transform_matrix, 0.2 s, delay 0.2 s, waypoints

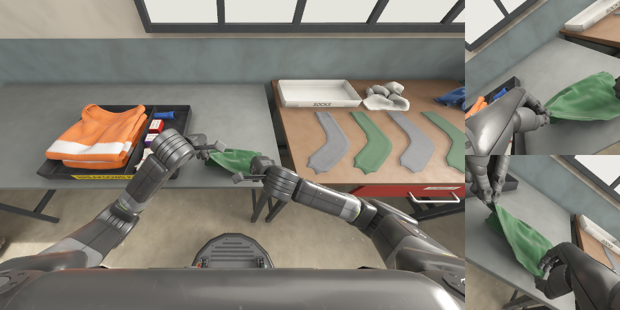R 367 -80 35, 6 10 -99, 100 0 6, 14, tips 16 35 122, 21 62 124, 4 64 124, -13 67 121, -28 69 109. L 409 98 99, 3 -11 -99, -100 -1 -3, 0, tips 16 -44 125, 23 -55 127, 4 -44 124, -13 -47 121, -28 -49 109. Base. Head 0 52. Camera 89 0 562, 58 0 -82, 0 -100 0
right matrix: -0.008 0.998 0.064 0.367 0.995 0.002 0.103 -0.080 0.103 0.064 -0.993 0.035; gripper: 0.014; thumb: 0.016 0.035 0.122; index: 0.021 0.062 0.124; middle: 0.004 0.064 0.124; ring: -0.013 0.067 0.121; little: -0.028 0.069 0.109
left matrix: 0.002 -0.999 0.033 0.409 -0.994 -0.005 -0.107 0.098 0.107 -0.033 -0.994 0.099; gripper: 0.000; thumb: 0.016 -0.044 0.125; index: 0.023 -0.055 0.127; middle: 0.004 -0.044 0.124; ring: -0.013 -0.047 0.121; little: -0.028 -0.049 0.109
base: 0.000 0.000 0.000
head: 0.002 0.908

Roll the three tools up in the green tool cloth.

right matrix: -0.009 0.998 0.063 0.367 0.995 0.003 0.102 -0.078 0.101 0.063 -0.993 0.019; gripper: 0.024; thumb: 0.015 0.027 0.124; index: 0.021 0.065 0.125; middle: 0.004 0.067 0.125
left matrix: 0.002 -0.999 0.033 0.409 -0.994 -0.005 -0.107 0.098 0.107 -0.033 -0.994 0.098; thumb: 0.022 -0.092 0.095; index: 0.018 -0.023 0.111; middle: 0.006 -0.033 0.117; ring: -0.013 -0.047 0.122
